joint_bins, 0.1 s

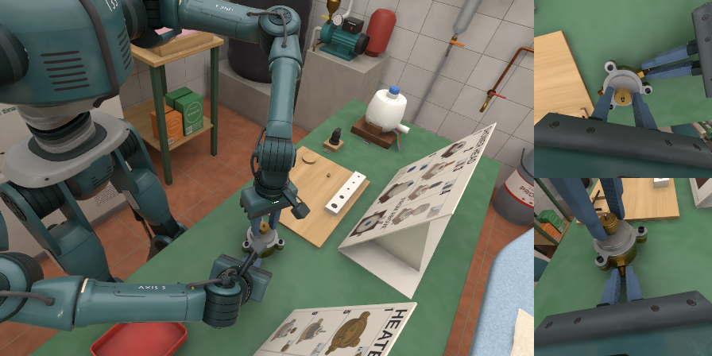R joints 49 24 -67 64 -71 59 -82, 495 -10 18, -10 79 -60, 99 13 0, 11. L joints 91 15 -116 83 -85 65 32, 484 52 72, 1 0 -100, -56 -83 0, 34. Torso joints 451. Base. Camera 640 -383 652, -26 68 -68, 88 46 12

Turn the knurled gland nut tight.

128 128 128 128 128 128 128 0 128 128 128 128 128 128 169 79 128 128 128 128
